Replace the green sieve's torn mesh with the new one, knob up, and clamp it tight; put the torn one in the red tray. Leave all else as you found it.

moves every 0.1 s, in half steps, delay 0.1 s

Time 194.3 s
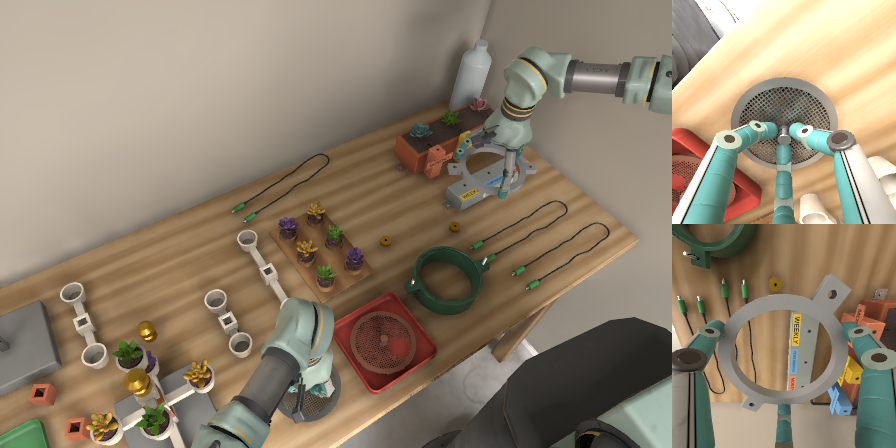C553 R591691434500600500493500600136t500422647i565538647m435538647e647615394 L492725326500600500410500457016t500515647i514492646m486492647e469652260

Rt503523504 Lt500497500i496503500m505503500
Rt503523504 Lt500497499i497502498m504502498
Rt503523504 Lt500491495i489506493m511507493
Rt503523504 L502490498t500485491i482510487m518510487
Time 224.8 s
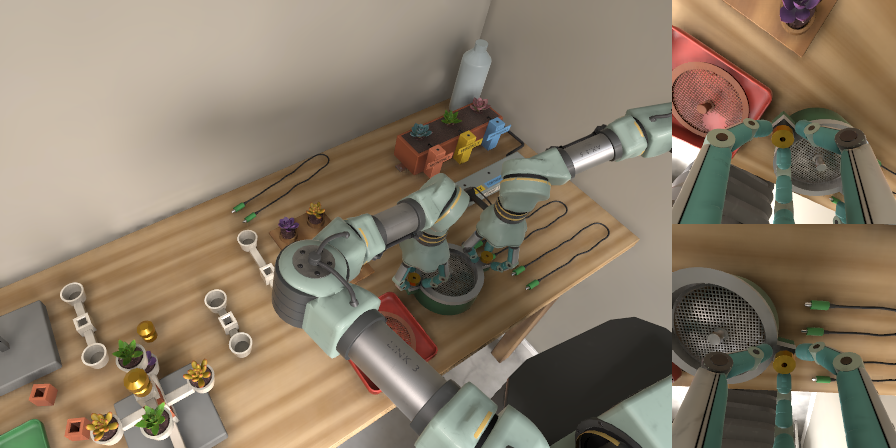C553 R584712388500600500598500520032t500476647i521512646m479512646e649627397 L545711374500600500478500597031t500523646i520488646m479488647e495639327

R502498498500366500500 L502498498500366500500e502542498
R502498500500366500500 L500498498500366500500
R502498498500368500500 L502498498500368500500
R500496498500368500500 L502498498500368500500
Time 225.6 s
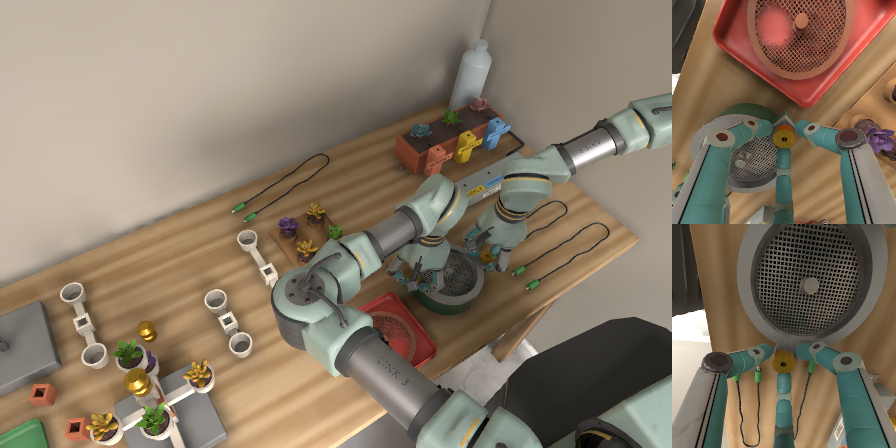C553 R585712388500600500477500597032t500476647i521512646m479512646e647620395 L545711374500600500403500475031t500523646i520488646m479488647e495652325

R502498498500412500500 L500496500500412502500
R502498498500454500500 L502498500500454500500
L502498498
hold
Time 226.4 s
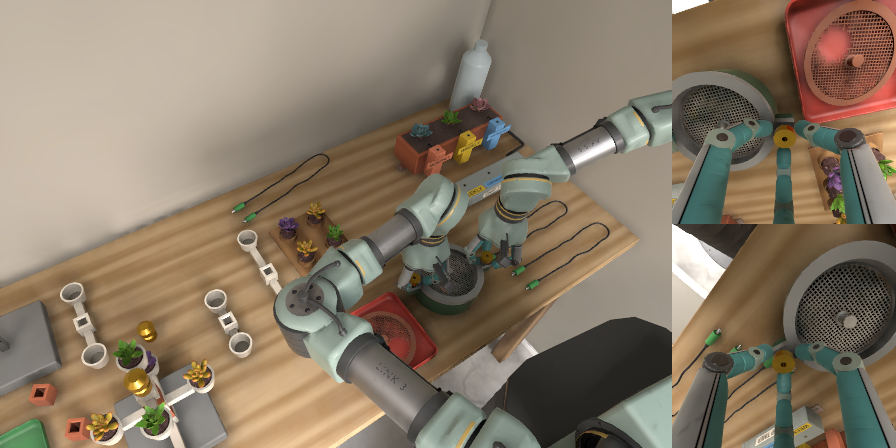C553 R584712388500600500426500567029t500478647i520511646m480512646e646618395 L545711374500600500434500425029t500522646i519488646m481489647e496657325

R502498498500508500500t500501500i496498500m504498500 L502496498500508500500t500501500i496503500m505503500
R502498498500514500500t500499499i496498500m504498500 L500498500500514500500t500501500m502502500
R500498500500524500500i496498500m504498500 L502498500500524500500i496502500m501500499
R502498498500544500500t500502499i499500499m501500499 L502498498500544500500t500497499i497501499m505503498
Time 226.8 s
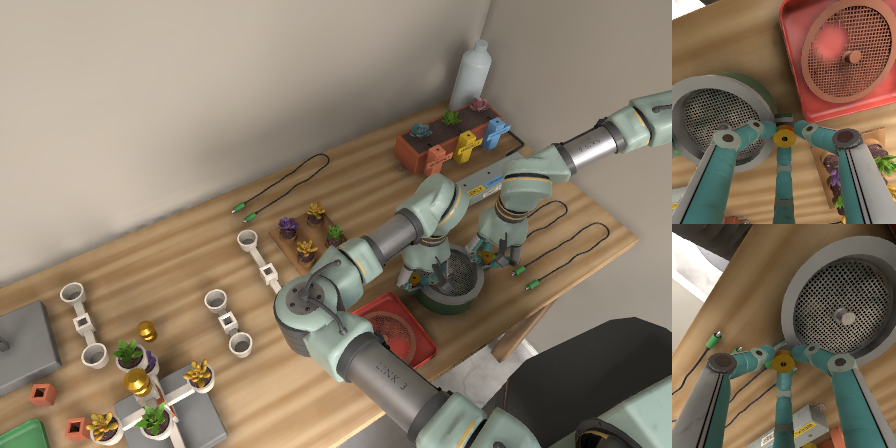C553 R585711388499600500431500572023t500479647i516509647m483510647e646618395 L545711374500600500429500429024t500522647i516491647m484491648e496657325

R502498498500566500500t500507498i493496496m507496496e498504500 L502498498500566500500t500492497i493504496m510505495
R502498498500592500500t500512496i487494493m512493493 L502496498500592500500t500490496i491506494m512506494
R502498498500612500500t500510497i488494494m510493495 L504498497500612500500t500491496i490508494m514507493
R502496498500626500500i488495494 L504496497500626500500m513506494
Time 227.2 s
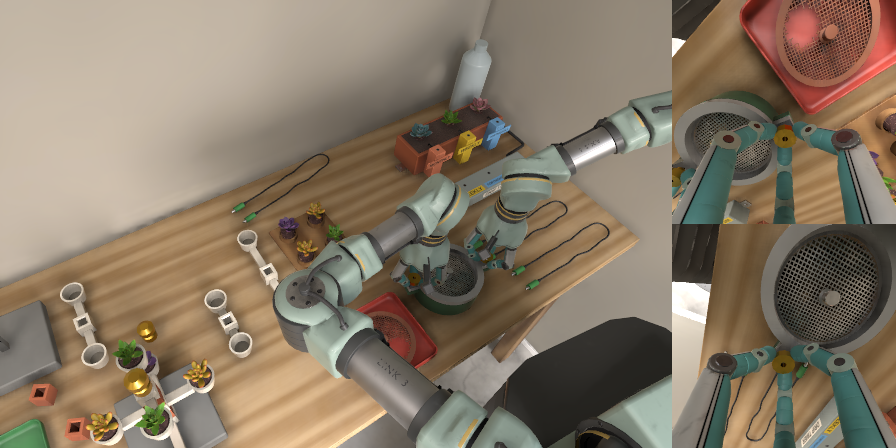C553 R585712388500600500466500594020t500482646i516508646m485510646e646619395 L545711374500600500407500464020t500520646i514491646m485492646e495654325

R502496498500630500500t500508497m510492495 L504496497500630500500
R502498498500632500500i488496495 L503496495500632500500
R502498498500632500500t500508496i487496494m511492494 L503496495500630500500m512505494
R502498498500632500500i488496494m510492494 L501496496500630500500
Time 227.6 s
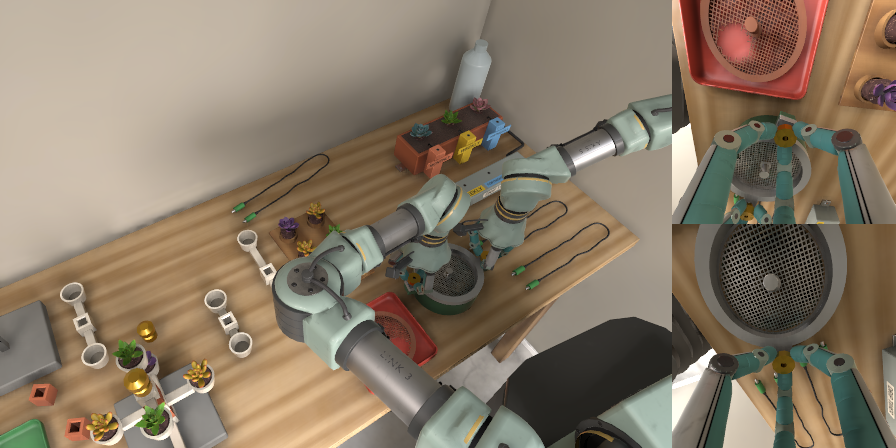C553 R585712388500600500542500591020t500482646i515508646m485510646e647621396 L546711374500600500409500541020t500520646i515491646m485492646e495647326

R502498498500630500500t500509496i487495494m512491494 L501496496500630500500
R500498498500630500500t500507497i488496495m510492495 L501496496500632500500
R500498498500630500500 L501496496500632500500
R500498498500632500500m511492494 L501496496500632500500
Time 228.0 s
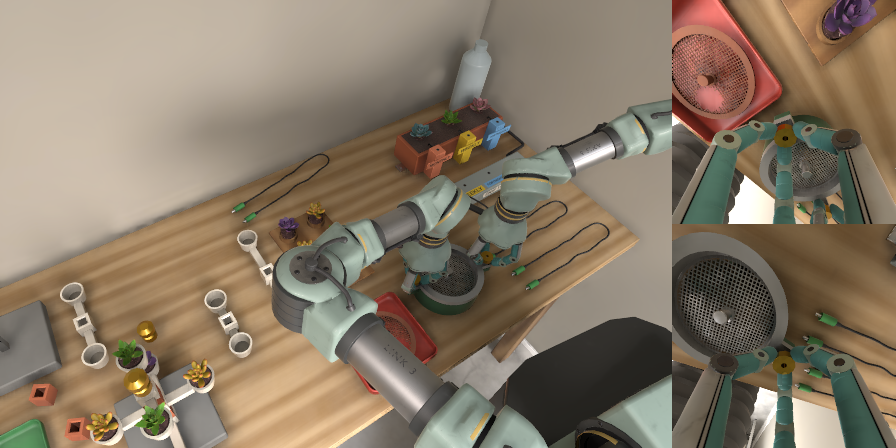C553 R585712388500600500594500534020t500482646i515509646m485510646e649625396 L546711374500600500464500593020t500520646i515491646m486492646e495641327

R500498498500632500500t500509496i487495493m513491493 L501496496500630500500t500490496i489508494m512505494
R502498498500632500500t500510496i485493492m514490492 L502496498500630500500
R500498498500630500500t500511495i483493491m516489491 L502496498500630500500t500489496i487509493m514506493
R500498498500630500500 L502496498500632500500t500488495i486510492m515508492
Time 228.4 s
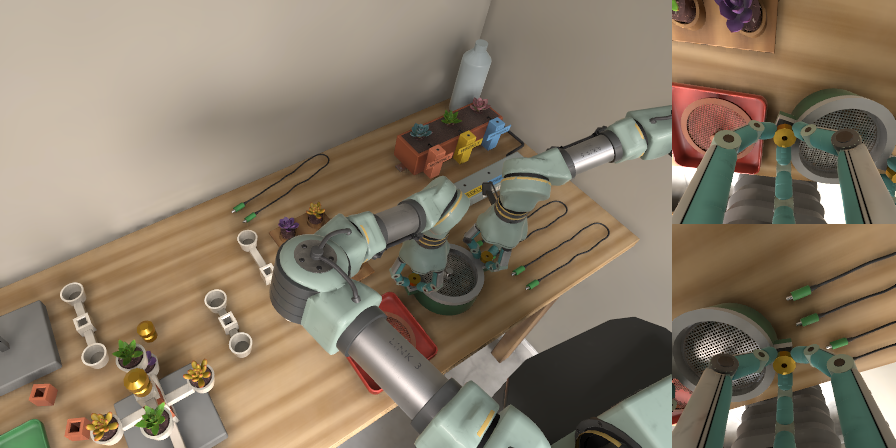C553 R585712388500600500590500457019t500483646i515509646m485511646e651629397 L545711373500600500541500591020t500519646i515491646m486491646e495635327

R500498498500630500500 L500496498500632500500i484511491m516509491
R500498498500632500500m515489491 L500498498500632500500
R500498498500632500500 L500498498500630500500
R500498498500632500500 L500496500500630500500
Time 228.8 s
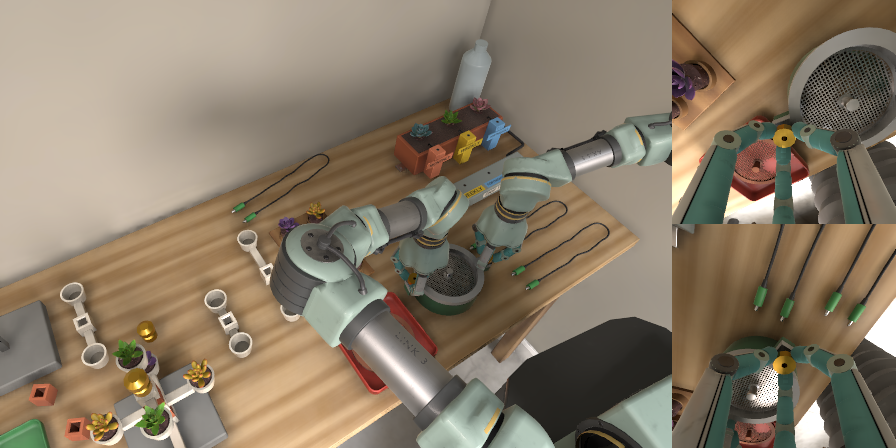C553 R585712388500600500533500406019t500483646i515509646m485511646e652634397 L545712373500600500594500535019t500519646i515491646m486491646e496631328

R500498498502630500500 L500496500500630500500
R500498498502630500500 L500498500500632500500
R500498498500630500500i482495491 L502498500500632500500t500490496i488510493m514507493
R500498498500632502500 L502498500500632500500t500489495i487511492m516508492
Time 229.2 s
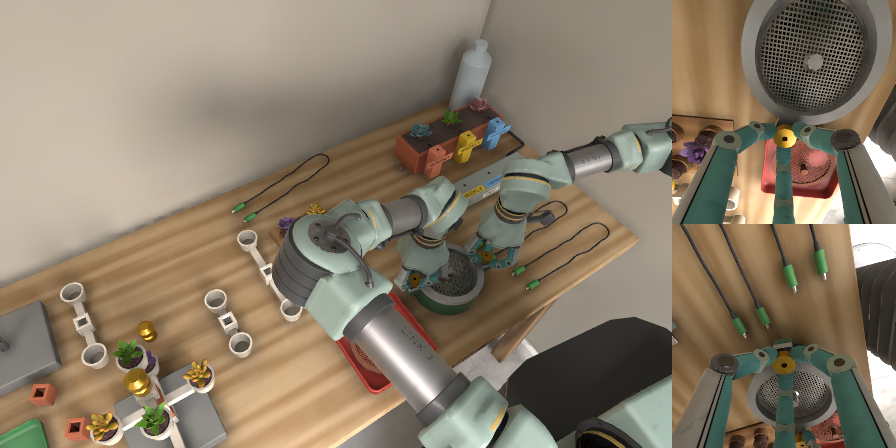C553 R585712388500600500457500410019t500483646i515509646m485510646e653640398 L545712374500600500591500458019t500519646i514491646m486491646e497626328

R500498498500632502500 L502496500500630502500i486512491m517509491
R500498498500630500500e502532498 L502498500500630502500
R500498498500624500500 L502498500500624502500t500490495i488511492m515508491
R500498498500586500500 L502498500500588500500t500491496i489510493m513507493
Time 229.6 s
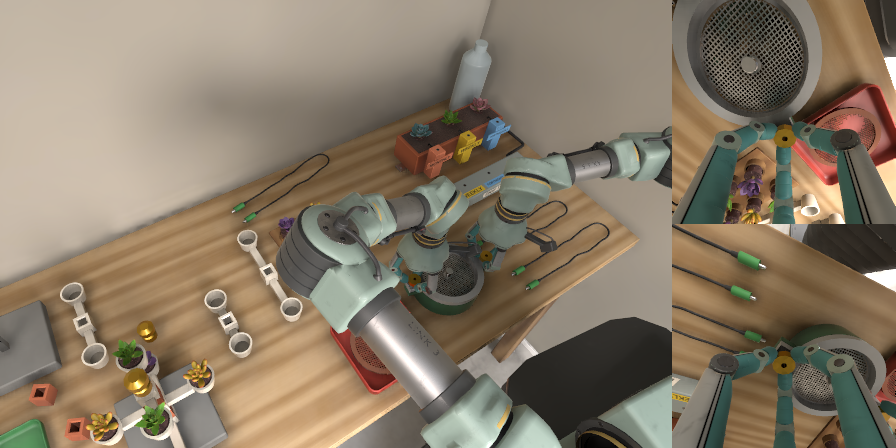C553 R585712388500600500406500467019t500483646i515509646m485510646e654646397 L545712374499600501534501406019t500519646i514491646m486491646e499623329

R500498498500546500500t500510496i484496493m513491493 Lt500492496i491508494m512506494
Rt500508496i486497494m512492494
Rt500510495i484496492m514491492 L500496498500502500500
Rt500509496i486497494m513492493
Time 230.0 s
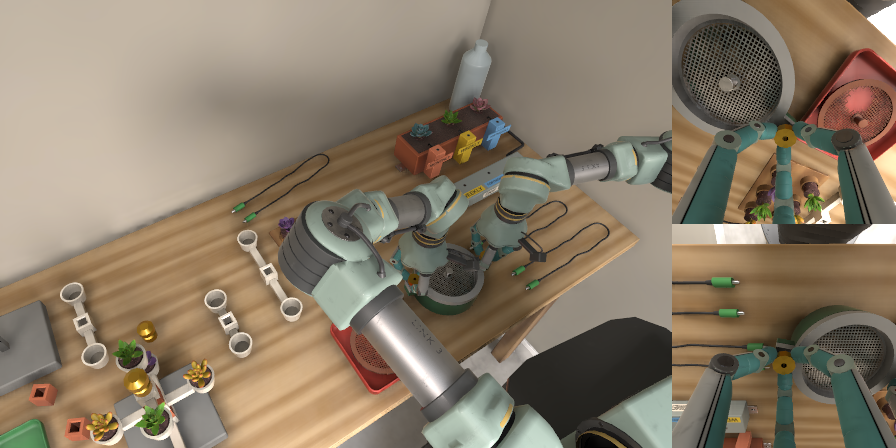C553 R585712388500600500400500496019t500483646i515509646m485510646e654648397 L545712374500600501506501400019t500520646i515491646m486492646e500621330

Rt500507497i487498495m511493494
R502498498500498500500t500506497i490498496m509494495 Lt500493497i493506496m509504496
R502496498500494500500t500502499i496499499m503498499 L502496498500494500500t500498499i498502499m503501499
R500496498500484500500t500499500i501500500m499500500 L502496498500484500500t500501500i501500500m499500500
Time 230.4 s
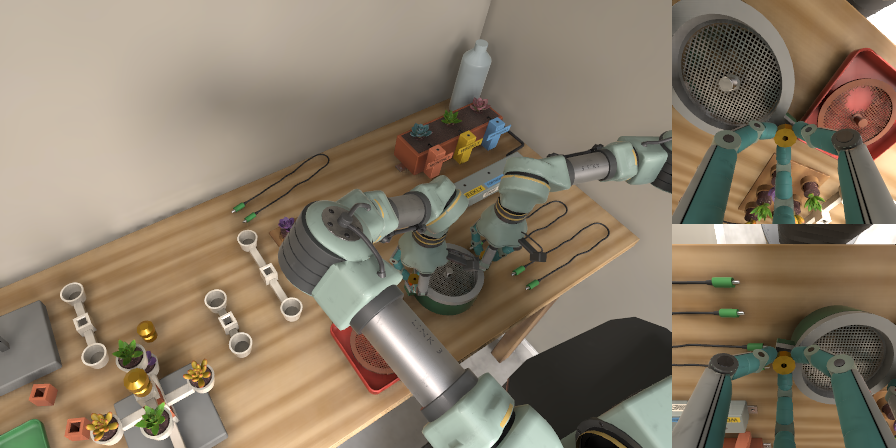C553 R585712388500600500400500495020t500482646i515509646m484510646e654648397 L545712374500600500506500400020t500520646i515491646m486491646e500621330

R500496498500464500500t500498500i502501500m499501500 L502496498500462500500t500502500i502499500m498499500
R500496498500438500500t500497500i503502500m498502500 L503496495500438500500t500503500i503498500m497499500
R500494500502408500500m498502500 L503496495500408500500
R502494498502386500500t500498500i502501500 L503498495500386500500
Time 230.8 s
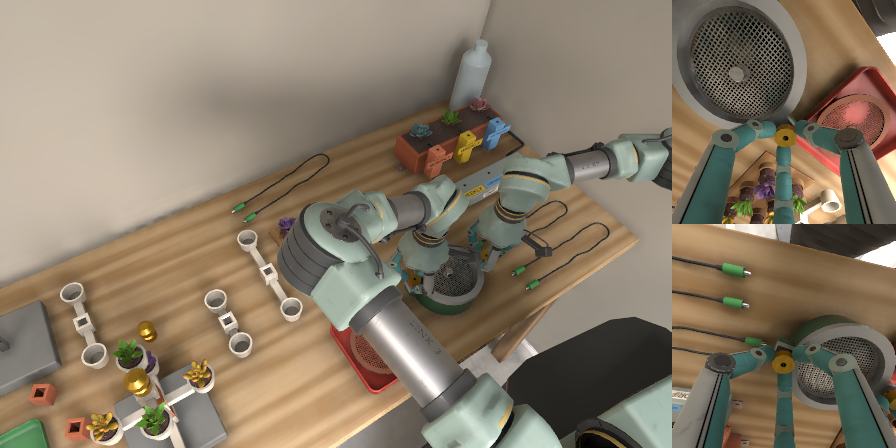C553 R585712388500600500404500471025t500479646i517511646m482512647e654647397 L545711374500600500531500405026t500523646i517490646m483490647e499622329

R502496498500372500500i502501500 L501498496500374500500t500499500m499499500
R502496498500368500500m499500500 L501498496500368500500t500499500i501499500m497498500
R500498498500368500500t500499500i502500500m499500500 L500498498500368500500
R500496498500368500500 L502496498502366500500
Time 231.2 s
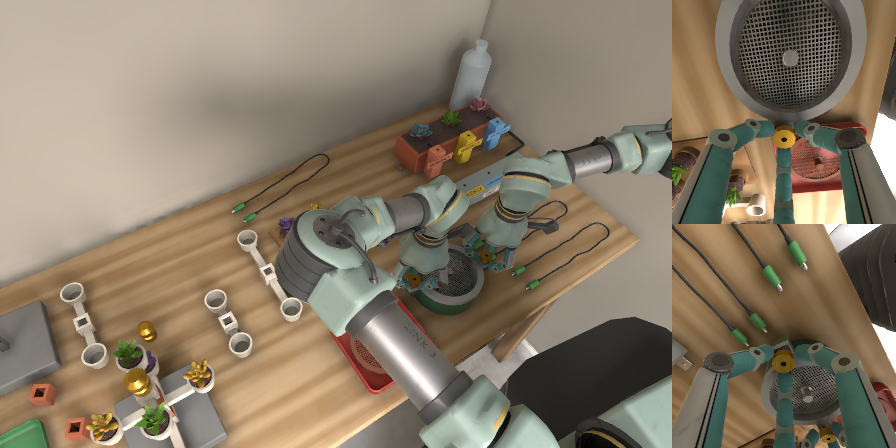C553 R585711389500600500450500413029t500478646i519512647m481512647e653641398 L545711374500600500588500452028t500523646i519489646m481489647e498625329

R502498498500368500500t500499500i501500500 L500496498502368500500t500501500i501500500
R502498498500368500500 L502498498500366500500i501500500
R502498498500368500500 L502498498500368500500
R502496498502366500500m499499500 L502498498500366500500
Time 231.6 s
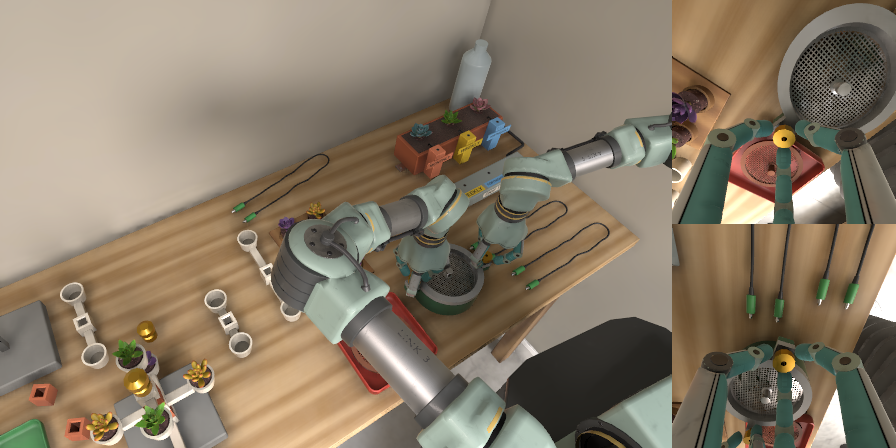C553 R584711388500600500527500404031t500477646i520512647m480512647e652635398 L545711374500600500596500529031t500523646i520489646m480488647e497629328

R502496500502366500500 L500498498500368500500
R502496498500366500500 L500498498500366500500
R500498498500368500500 L502498498500368500500e493538495
R500498498500368500500 L502496498500368502500
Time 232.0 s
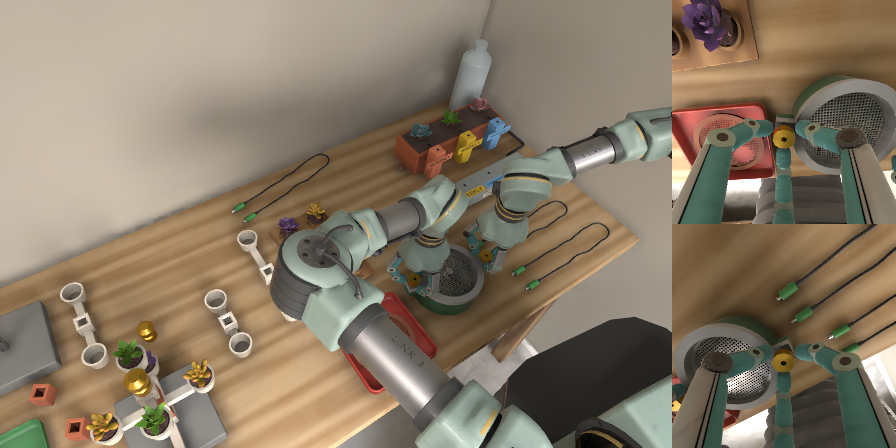C553 R585711388500600500588500453031t500477646i520512647m479512647e651630397 L545711374500600500545500589031t500524646i520489646m480488647e496633327

R502498498500368500500 L502498498500368500500
R502498498500368500500 L502498498500366500500
R502496498500368500500 L502498500500366500500
R502498498502368500500 L502496500500368500500
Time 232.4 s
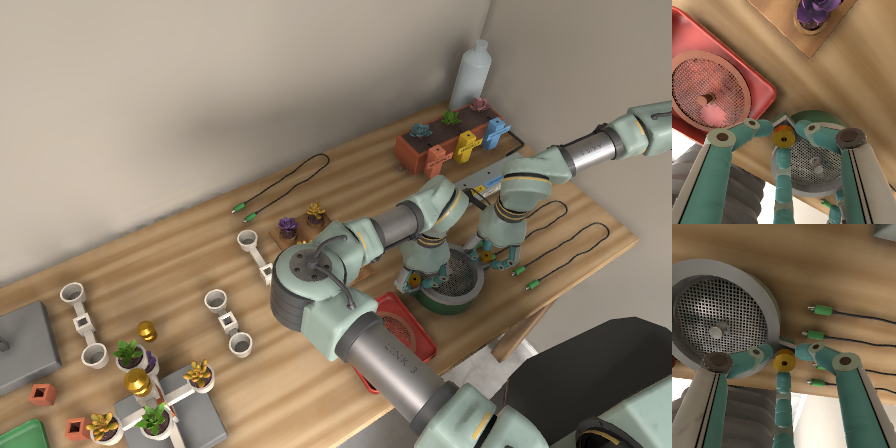C553 R584711389500600500595500531031t500477646i520512647m479511647e649626397 L545711374500600500467500594031t500524646i520489646m480488647e494640327

R502496498502366500500 L502498498500368502500
R502498498500366500500 L500498498500368502500
R502498498500366500500 L502498498500366500500
R500498500500368500500 L502498498500366500500
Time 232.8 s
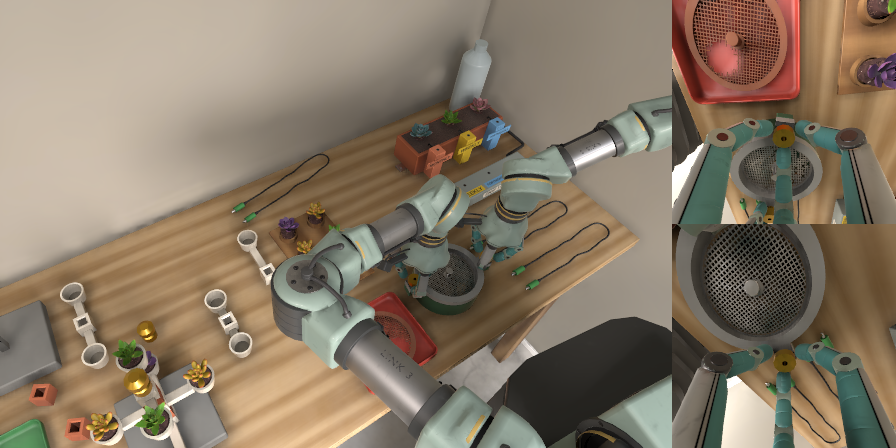C553 R584711388500600500544500590031t500477646i520512647m479511647e648622396 L545711374500600500410500543031t500524646i520489646m480488647e494645326

R502498500500368500500 L502498498500368500500
R502496498500368498500 L502498498500368500500
R502496498500368500500 L502498498500368500500
R502496498502374500500 L502498498500374500500
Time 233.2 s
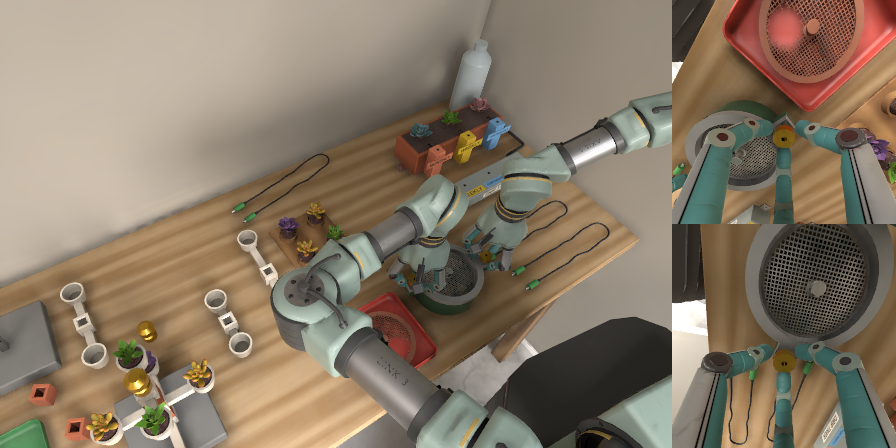C553 R585711389500600500466500594031t500477646i520512647m479511647e647619395 L545711374500600500407500464031t500524646i520489646m480488647e495652325

R502498498500412500500 L502498498500412500500
R502498498500454500500 L502498498500454502500
hold
hold
